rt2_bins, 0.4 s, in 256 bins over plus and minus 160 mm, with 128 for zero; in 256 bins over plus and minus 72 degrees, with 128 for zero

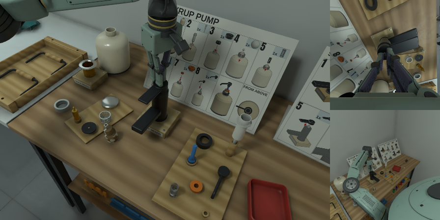R 782 -122 185, 0 0 -100, -97 24 0, 8. Camera 384 -428 589, 56 39 -73, 62 -78 5

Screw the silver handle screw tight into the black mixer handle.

0 131 125 128 128 128 38 255
